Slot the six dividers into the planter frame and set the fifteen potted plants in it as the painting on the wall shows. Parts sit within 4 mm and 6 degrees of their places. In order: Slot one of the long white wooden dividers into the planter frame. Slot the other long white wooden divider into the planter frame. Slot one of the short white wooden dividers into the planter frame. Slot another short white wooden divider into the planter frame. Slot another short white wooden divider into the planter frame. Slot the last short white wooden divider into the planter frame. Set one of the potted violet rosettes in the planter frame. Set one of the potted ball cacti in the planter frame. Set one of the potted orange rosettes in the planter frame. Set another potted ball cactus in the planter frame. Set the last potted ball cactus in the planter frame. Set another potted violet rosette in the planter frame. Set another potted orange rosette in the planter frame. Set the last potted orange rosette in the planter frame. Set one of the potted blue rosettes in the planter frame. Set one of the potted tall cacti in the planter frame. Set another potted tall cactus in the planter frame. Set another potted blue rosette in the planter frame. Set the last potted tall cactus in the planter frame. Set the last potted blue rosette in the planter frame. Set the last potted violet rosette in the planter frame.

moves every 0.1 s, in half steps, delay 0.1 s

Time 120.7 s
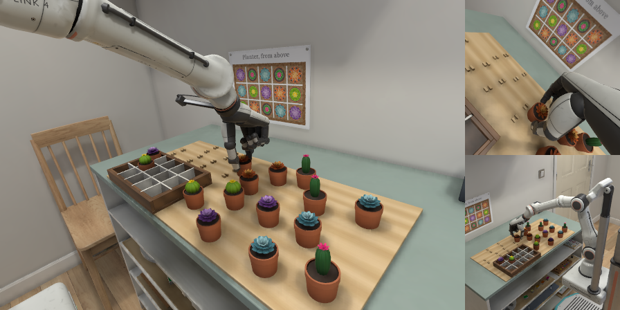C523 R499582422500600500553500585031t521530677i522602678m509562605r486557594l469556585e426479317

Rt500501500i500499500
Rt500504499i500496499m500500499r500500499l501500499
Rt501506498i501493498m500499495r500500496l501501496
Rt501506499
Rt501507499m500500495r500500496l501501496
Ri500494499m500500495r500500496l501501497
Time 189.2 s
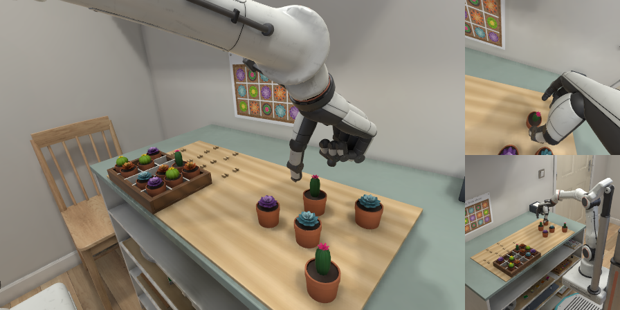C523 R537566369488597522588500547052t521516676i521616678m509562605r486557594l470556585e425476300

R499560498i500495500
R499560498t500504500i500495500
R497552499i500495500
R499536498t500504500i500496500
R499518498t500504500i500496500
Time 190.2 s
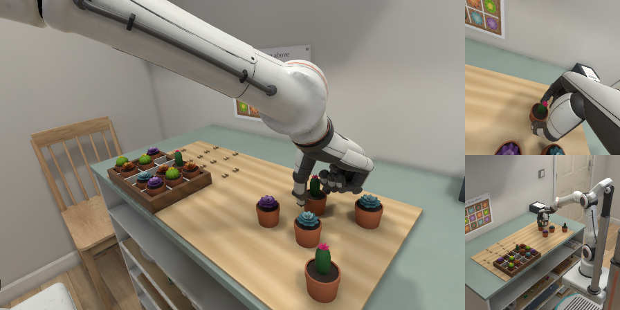C523 R537582368488597522588500547031t521530676i522602678m509562605r486557594l470556585e430477302

Rt500499500i500501500
Rt500502500i500497500m500500499r500500499l500500499
Rt501505499i501494499m500499495r500500496l500500496
Rl501500496
Rt500506499i500494499m500500495r500500496l501501496
R498496501m500500495r500500496l501501496
R496476501r500500496
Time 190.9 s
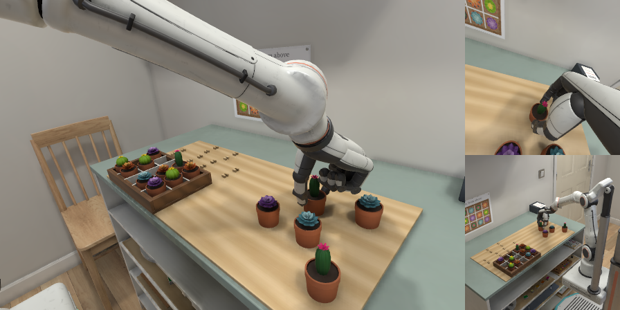C523 R537582368488597522588500547028t521532676i522600678m509561600r486557589l470556580e430477302

R489454504m500500496r500501496l500501497
R467440515m500500496r500501496l500501497
R446442527
R427450535m500501497r499502498l500501498
R416462539
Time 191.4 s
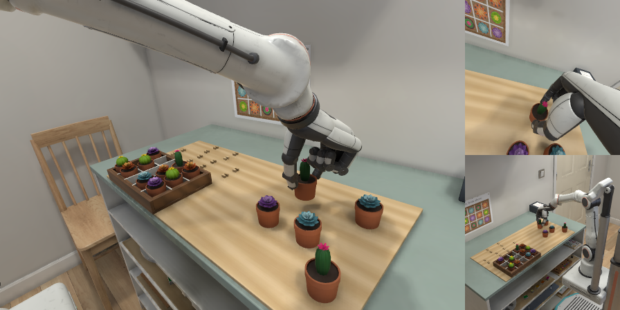C523 R531571372488597523588500547028t521532676i521600678m509561593r486558583l470558575e422475299

R410472541
R410478541
R409482542
R408484540
R408488540
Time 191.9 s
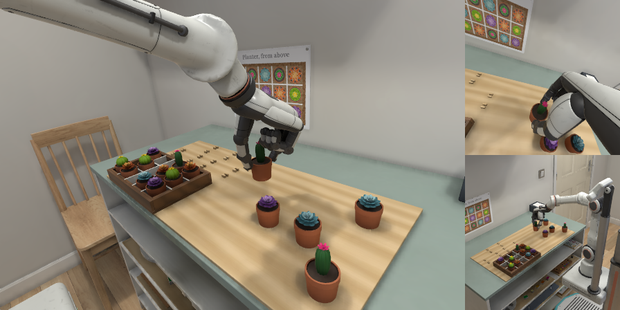C523 R508564383489597522588499547028t521532676i521600678m509563591r486559582l469559574e406473293

R407488538
R407488538
R407488536
R405488537
R404488535
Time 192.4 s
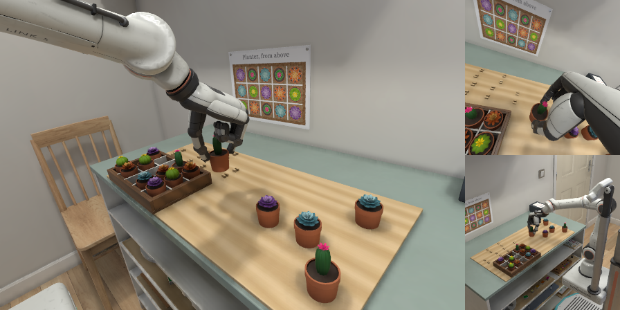C523 R483561393489597522588499547028t521532676i521599678m509563591r486559582l469559574e398474283

R404490535
R402490535
R403490533
R403492531
R403498531
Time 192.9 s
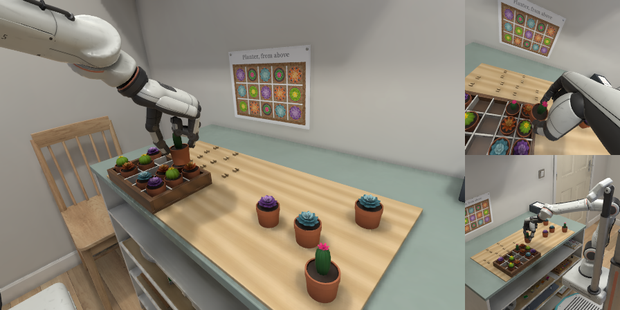C523 R457558403489597523588499547028t521532676i521599678m509563591r486559582l469559574e399475275

R400504530
R402514529
R408522527
R423534522
R444542515
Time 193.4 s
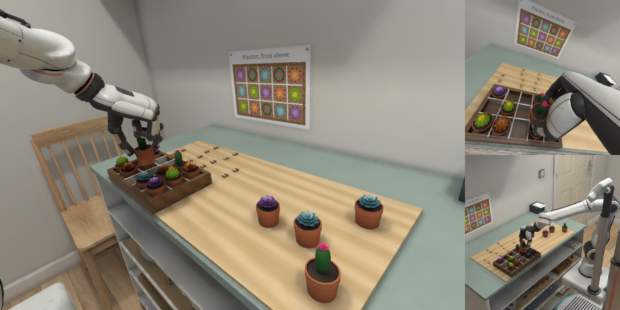C523 R430560411490597523588498547028t521532676i521599678m509563591r486559582l469559574e405475276

R467544507
R484538503
R496520499
R501506497
hold
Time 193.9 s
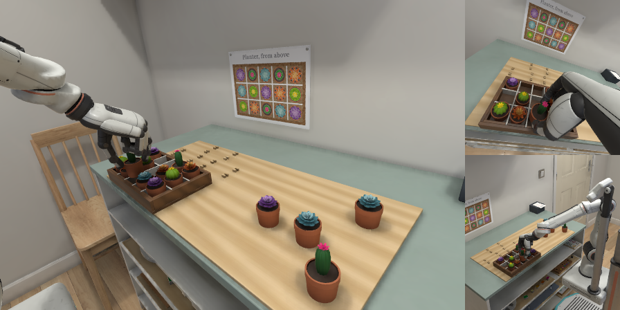C523 R421570414488597522588499547028t521532676i521599678m509563591r486559582l469559574e406474282

hold
hold
hold
R502498499
R504498499
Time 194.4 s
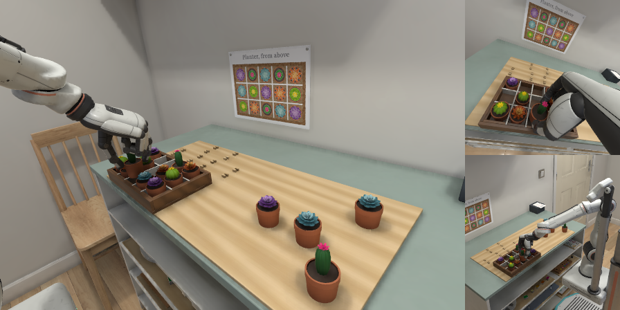C523 R422570413488597522588500548028t521532676i521599678m509563591r486559582l469559574e406474281

hold
hold
hold
R501512497
R503526497
R504536499
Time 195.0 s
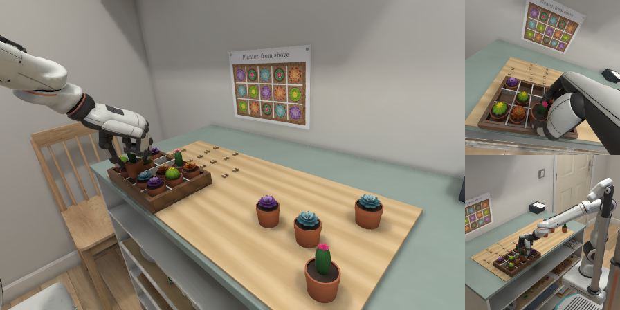C523 R422571413488597522588500548028t521532676i521599678m509563591r486559582l469559574e406474282

R502536499
R499532498
R501522497
R501510497
hold
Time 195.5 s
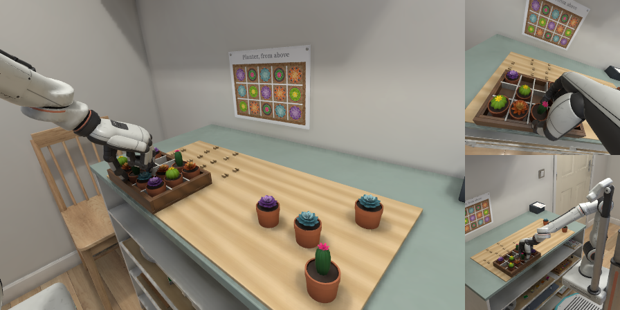C523 R422580413488597522588500548028t521532676i521599678m509563591r486559582l469559574e406474286

hold
R502504499t500503500i501497500
Rt500499500i500499500
Ri500501500
R501502497t500498500i500502500
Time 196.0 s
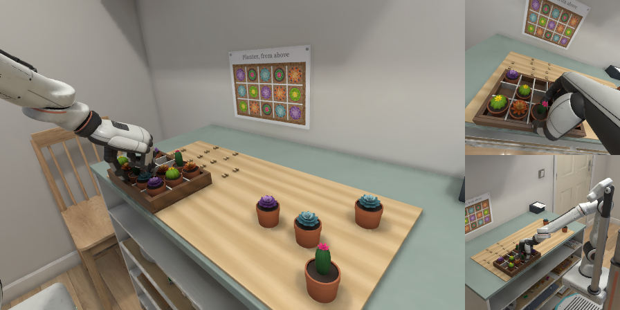C523 R422580413487597522588500548029t521531676i521600678m509563591r486559582l469559574e406474286

R499500498t500497500i500502500
R501494497t500496500i500503500
R503476497t500489501i500509500m500499505r500499503l500499502
R509454495t500489501i500511500m500500509
R524434490499504498500t500493500m499500509r501496505l501496505
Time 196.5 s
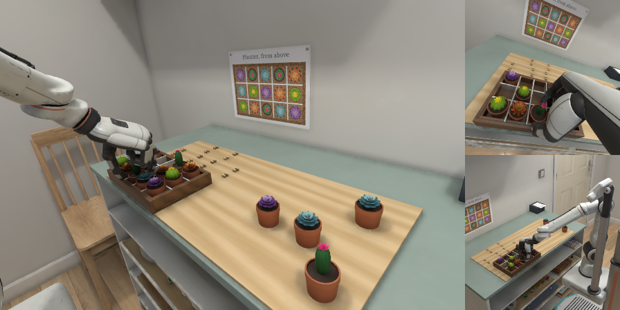C523 R423576413488597523588500548041t521523677i521608678m509562595r486559584l469558575e406474285

R543424483497506499500t500498500m499500507r500497505l501497505
R565432474496508499500m500500505r500498504l501498504
R581446466495510498500r500500503l501500502
R591464463495512498500m500500502r500500502l501500503
R594478460494512496500r500501502
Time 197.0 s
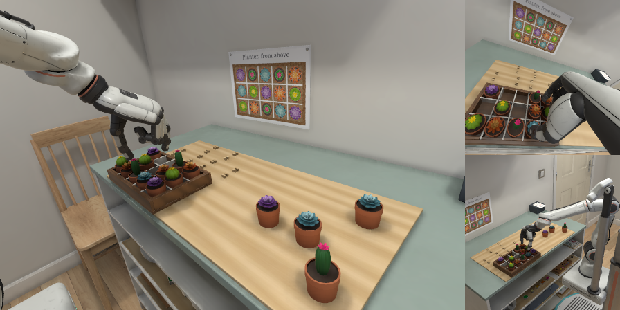C523 R438560407491597521591500542048t521519677i521614678m509562605r486555590l470555581e404475276

R595492455494512496500r500501502
R594498453494514496500r500501502l500501502
R593504451492514496500
R591506452492514496500
R590508448492514496500
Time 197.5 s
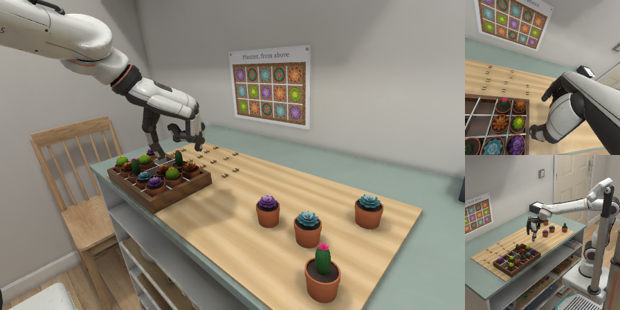C523 R463559395494599516595501531048t521519677i521614678m509562605r486557593l470555585e399475275

R589508446494514496500
R587510445494512496500
R588510443492514496500
R586510441492514496500
R583510440492514496500
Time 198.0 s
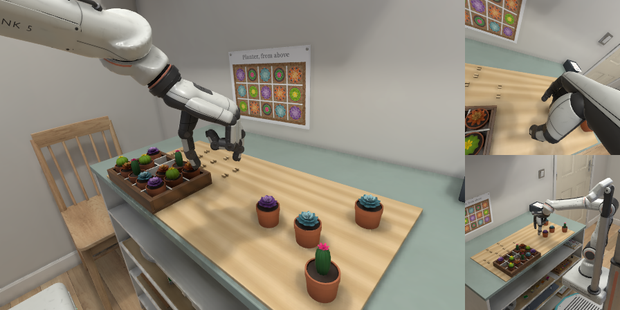C523 R487561380497599511598501520048t521519677i521614678m509562605r486557593l470555585e397475280

R582510438492514496500
R582510436492514496500
R579510435492512496500
R579512433492512496500
R576516432492514496500
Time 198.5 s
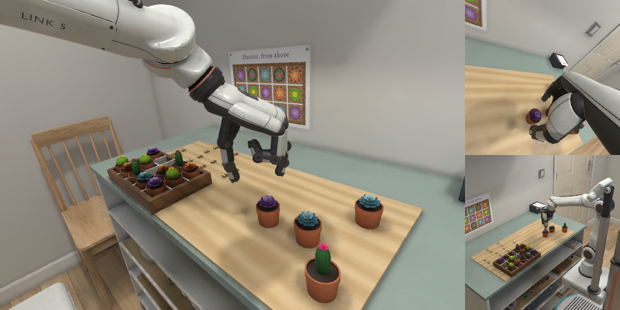C523 R508564363498600506600501509048t521519677i521614678m509562605r486557593l470555585e399474287

R572520433492514496500
R564522440493512498500
R550522449495508498500
R534526463495506498500
R521526476497506497500
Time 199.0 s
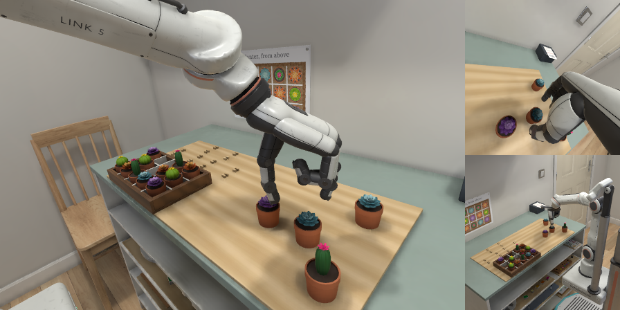C523 R525569348499600501600501499048t521519677i521614678m509562605r486557593l470555585e406473293

R511516490
hold
hold
hold
hold
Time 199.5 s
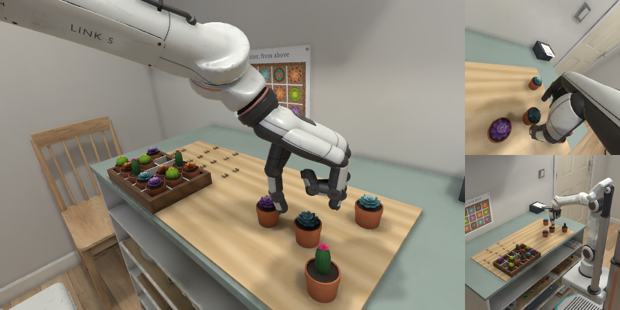C523 R527572346500600500600500497048t521519677i521614678m509562605r486557593l470555585e408473294

R499500498
hold
R497500499
R497500499
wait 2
R500520500t500505500i500495500
R500542500498498501500
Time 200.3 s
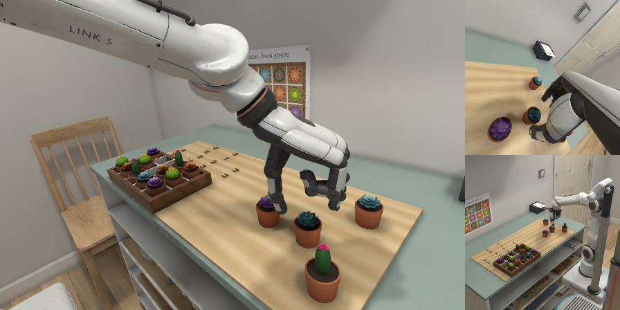C523 R527572346500600500600500497048t521519677i521614678m509562605r486557593l470555585e408473294

R499550498t500505500i500495500
R500536500500500500500t500505500i500494500
R497520499t500504500i500494500
Rt500505500i500494500
Rt500505500i500494500
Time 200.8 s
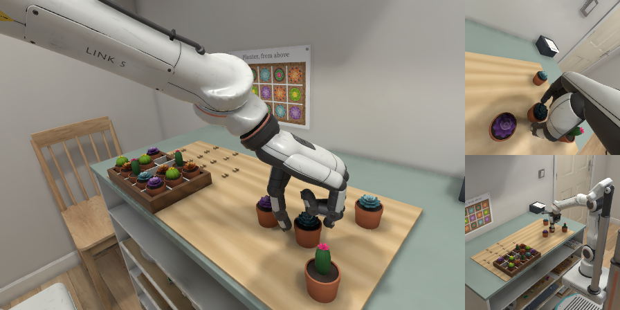C523 R527582346499600499600500498035t521527677i521605678m509562605r486557593l470555585e412474296

Rt500505500i500494500
Rt500505500i500494500
Rt501501499i500497499
Rt501505499i501494499m500500499r500501499l500500498
Rt501507498i501493498m500499495r500500496l501500496
Rr500500496
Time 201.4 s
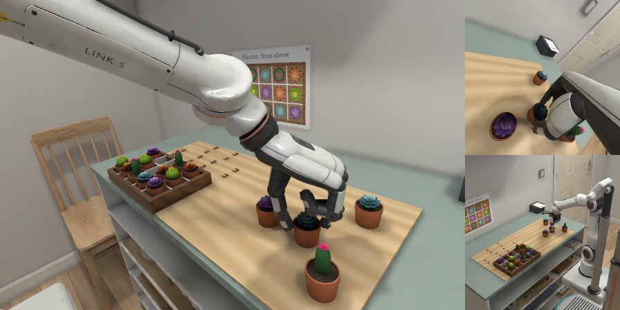C523 R527582346500600499600500498029t521531677i522600678m509562605r486557593l470555584e412474296

Rt500507499m500500495r500500496l501501496
Rm500500495r500500496l501501496
R500494500r500500496
R498474501m500500496r500501496l500501497
R495450504
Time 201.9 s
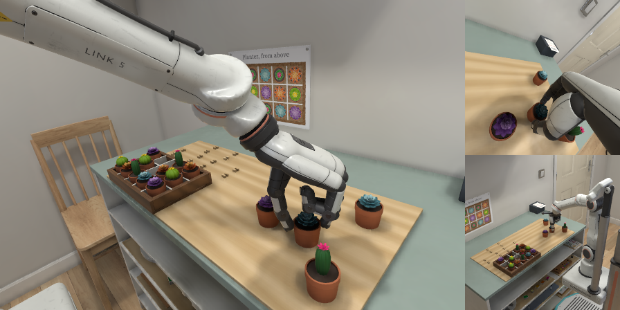C523 R527582346500600499600500498028t521531676i522599678m509561597r486557586l471556578e412474296

R482428515m500501497r499501497l500501498
R463420529
R444428547m500502498r499502498l500501498
R431444557
R424460564
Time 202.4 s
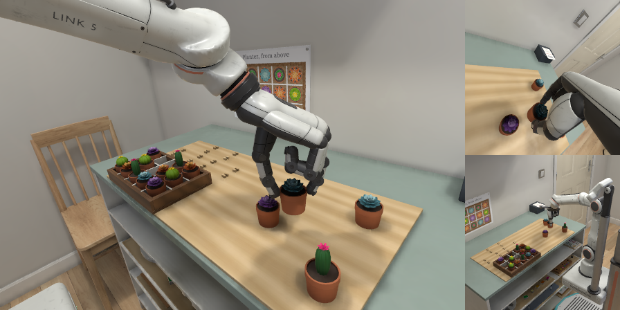C523 R520565352501600500600499497028t521532676i522600678m509562592r486558582l469558575e404473291

R421470567
R418478570
R415484573
R415490573
R414494571
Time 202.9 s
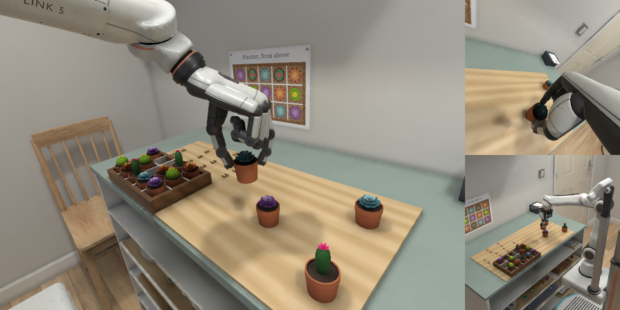C523 R499557370501600499600499497029t521532676i522600678m509563592r486559582l469559574e401474287

R416494571
R416492571
R416494571
R416494571
R416494571
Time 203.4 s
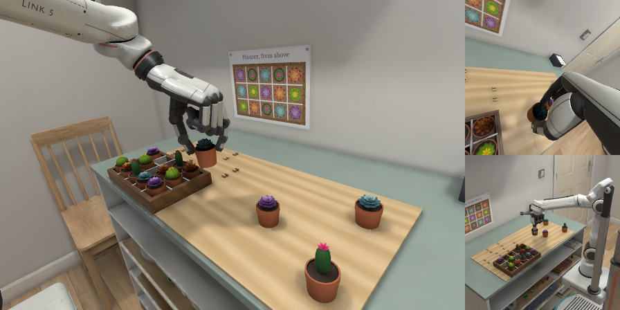C523 R476555389501600499600498497029t521532676i522600678m509563592r486559582l469559574e405473290

R415494573
R416494571
R416494571
R416494571
R417496573
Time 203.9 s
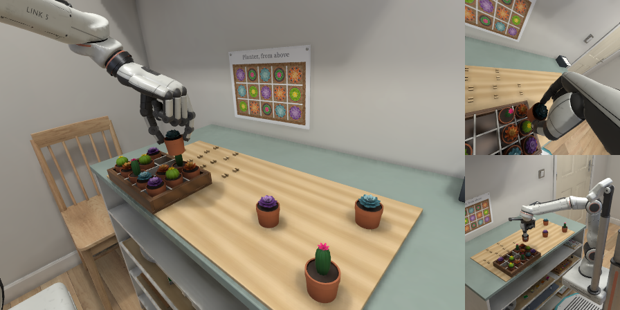C523 R454553409501600499600499497029t521532676i522600678m509563592r486559582l469559574e407474303

R418498570
R416500571503500501500
R418504568
R419512568
R421526567
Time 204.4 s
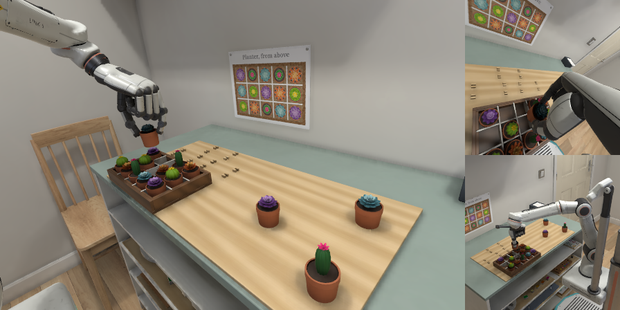C523 R431553428502600499600498497029t521532676i522599678m509563592r486559582l469559574e404478321

R426540563
R443552549
R464558531
R480552517
R492540507
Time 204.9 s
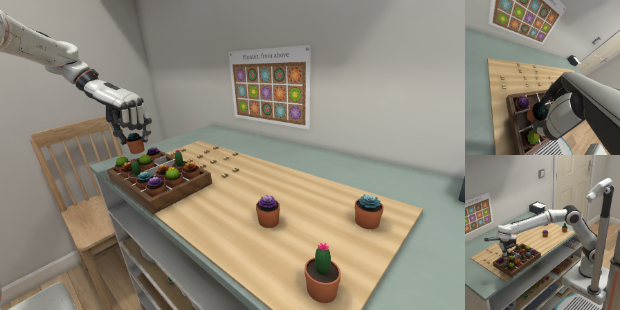C523 R414564443502600499600498497029t521532676i522599678m509563592r486559582l469559574e398486338

R498520501
hold
hold
hold
R501500497
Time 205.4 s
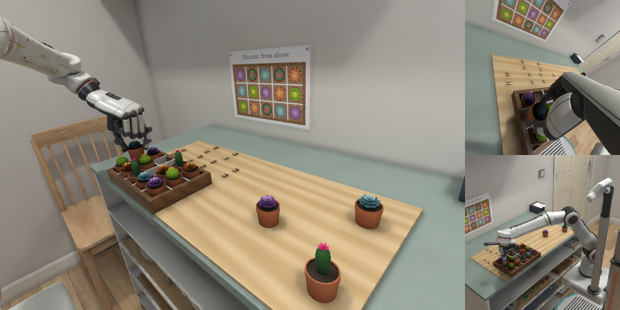C523 R413570444501600500600499497029t521532676i522599678m509563592r486559582l469559574e397487339

R503506497
R503518497
R503528497
R503536497
R501534497
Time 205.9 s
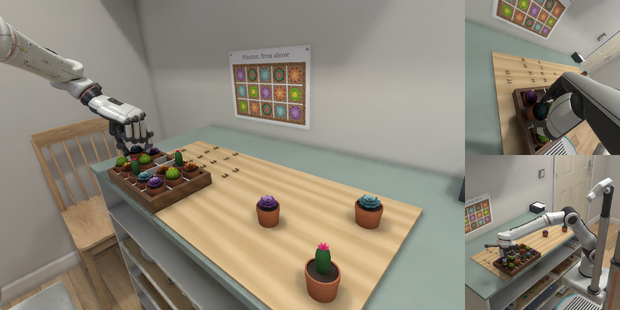C523 R413575444501600500600499497029t521532676i522599678m509563592r486559582l469559574e397487340

R499526498
R499514498
hold
hold
Rt500503500i500497500
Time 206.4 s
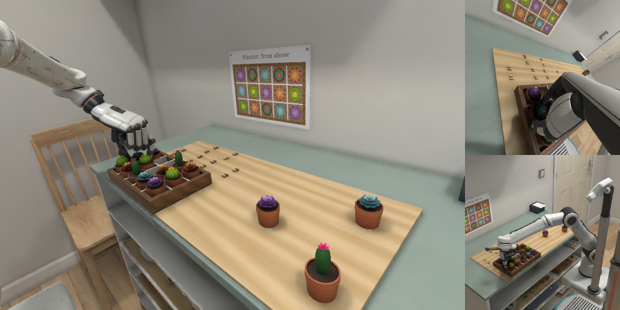C523 R413580444501600500600499497029t521532676i522599678m509563592r486559582l469559574e397488341

R501504497t500501500i500500501
Rt500499500i500501500
R501502496t500498500i500502500
R501500496t500498500i500503500
R501494497t500497500i500503500
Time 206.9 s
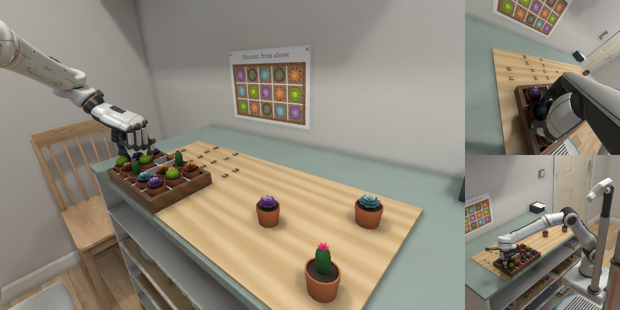C523 R413580444501600500600499497031t521530677i522601678m509563592r486559582l469559574e397488341

R502476495t500490500i500509500m500499505r500499503l500499502
R509454490500496500500t501486500i500514500m500499508r500500505l500499505
R527436480503490501500t501490500m500499510r500499505l500498504
R549432469503486501500t500496500m500500507l500499503
R564440457504482501500m500500505r500500503l501500502
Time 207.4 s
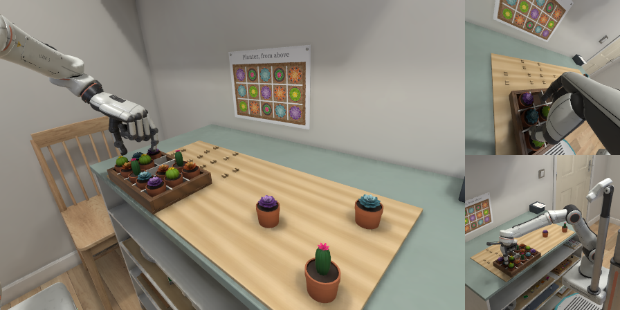C523 R417570441500600501600500502051t522516677i522616678m509562602r486558587l469557578e399485336

R572456450504476499500r500500503l501500502
R576470445504474499500r500500503l501500502
R577480440504474501500r500500503l500500502
R578486438504476501500r500500503l500500502
R578492438504476501500l500500502
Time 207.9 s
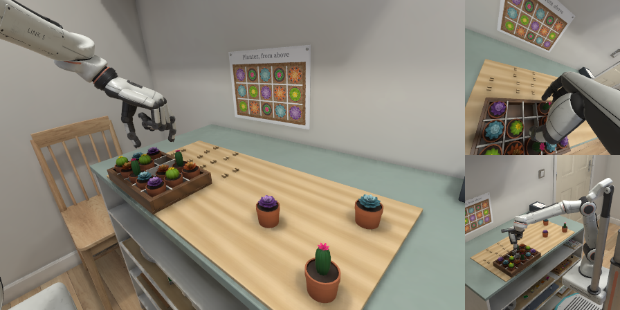C523 R437561427498600504597500525052t521516677i522616678m509562605r486558591l469557582e406476312

R577496436504474501500r500499502
R577496434504474501500l501499501
R574496433504474501500l501499501
R574498431504474501500l501499501
R573498429504474501500
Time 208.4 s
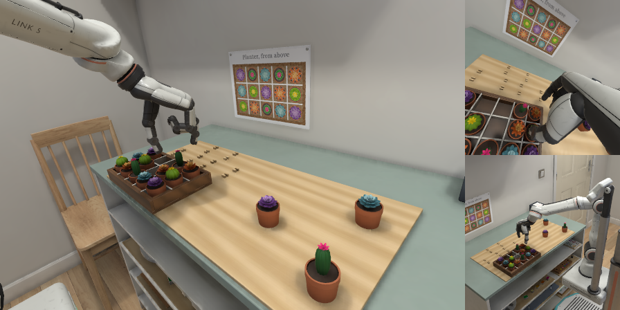C523 R457560410495600507587501549052t521516677i522616678m509562605r486557594l470556584e405473290

R569498430504476501500
R564498434504478499500
R556498441502480499500
R554498441503480501500
R553500440503480501500
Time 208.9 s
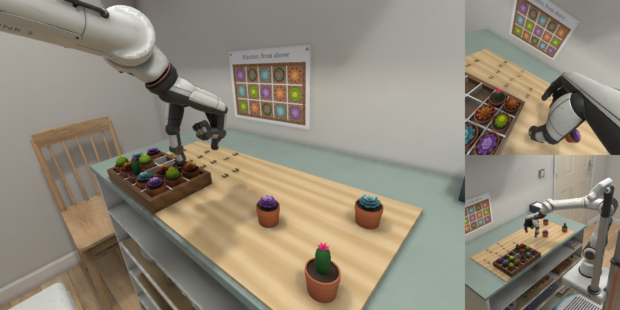C523 R474560393491599509575500566052t521516677i522616678m509562605r486557594l470555584e397475281

R553498438503480501500
R555498437501478502500
R556498435501476502500
R558500429501476502500
R560500421501474504500
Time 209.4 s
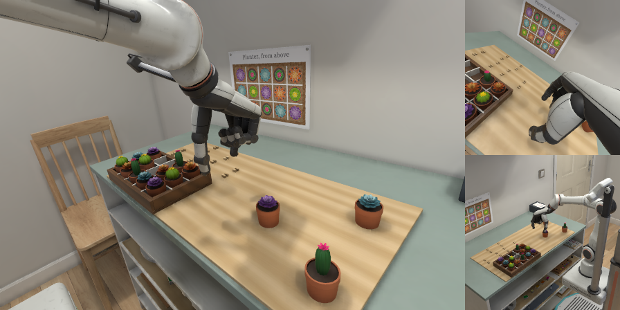C523 R489560376487599510560500580052t521516677i522616678m509562605r486557594l470555584e395474286

R561500418501474504500
R562500416501474504500
R561502414499472504500
R561502412499472504500
R558504410498472505500
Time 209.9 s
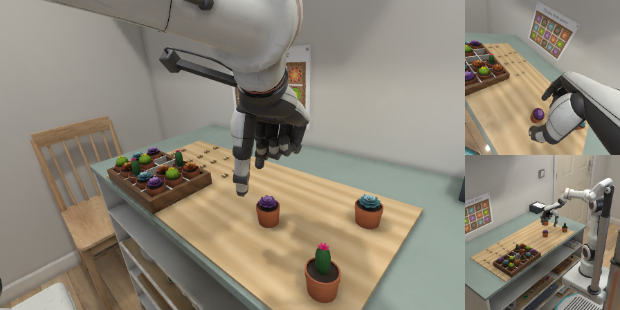C523 R505559354482598509538499592052t521516677i522616678m509562605r486557594l470555584e408473293

R556504409498472505500
R554506410498472505500
R551510409498474505500
R547514414496476506500
R540518425496478506500
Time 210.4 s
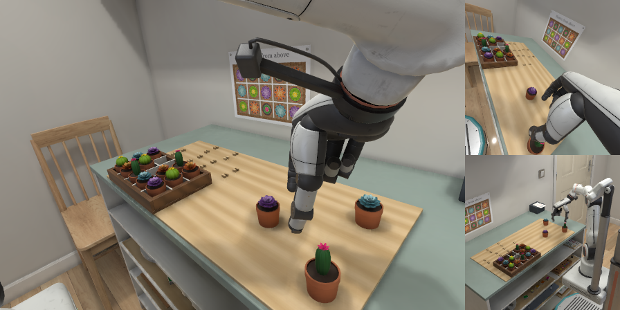C523 R520561329477597505515498599052t521516677i522616678m509562605r486557594l470555584e431477293

R529522444498482505500
R520526459497488503500
R509520478496492501500
R500508494496496501500
R498500501
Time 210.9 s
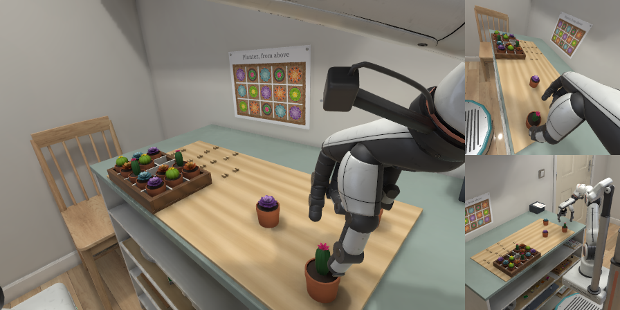C523 R526566317474597502503499600052t521516677i522616678m509562605r486557594l470555585e446483290

hold
R498500501
hold
hold
R496498501
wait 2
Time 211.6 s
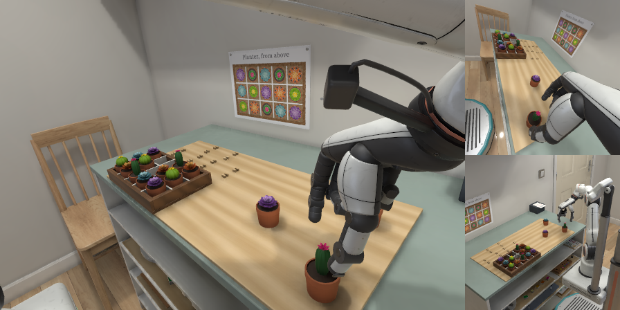C523 R526566317474596500503500600052t521516677i522616678m509562605r486557594l470555585e446483290

R498502501t500501500
R498518501t500505500i499495500
R498540501
R498554501t500505500i500495500
R498560501t500504500i500495500
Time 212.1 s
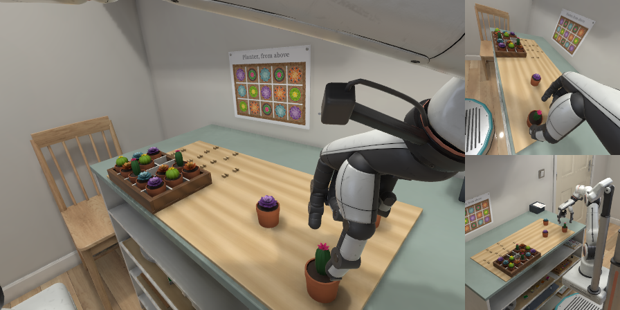C523 R526570318474596500503500600046t521520677i521613678m509562605r486557594l470555585e447483290

R500550500t500504500i500495500
R497538499t500504500i500495500
R497518499t500504500i500494500
Rt500505500i500494500
Rt500505500i500494500
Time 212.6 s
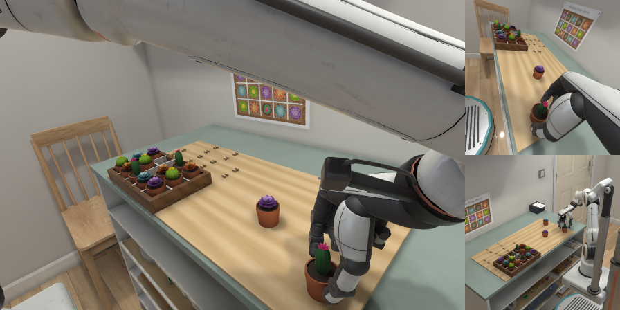C523 R525582318473596500503500600036t521526677i521605678m509562605r486557594l470555585e450485290

Rt500505500i500494500
Rt500505500i500494500
Rt500501500i500498500
Rt501504499i501495499m500500499r500500498l500500499
Rt501506498i501493498m500500495r500500496l501500496
Rt501508498i501492498r500500496l501501496
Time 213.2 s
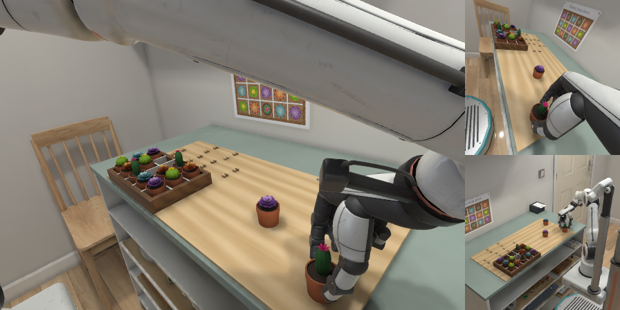C523 R525582318474596500503500600028t521531677i522599678m509562604r486557593l470555584e450485290

Rt500508499i500493499m500500495r500500496l501501496
Rm500500496r500500496l501501496
R498494501m500500496r500500496
R497474503t501507499m500500496r500501496l500501497
R494450508m500500496r500501496l500501497
